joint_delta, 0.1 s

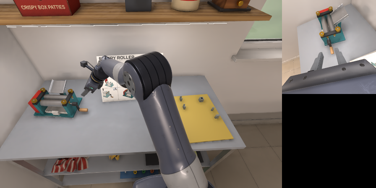R joints -30 48 63 44 51 -78, 558 424 200, 7 67 -74, 100 -10 1, 40. Torso joints 551. Base. Head -3 46. Camera 22 151 718, 69 -3 -72, -5 -100 0

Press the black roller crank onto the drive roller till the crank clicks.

done
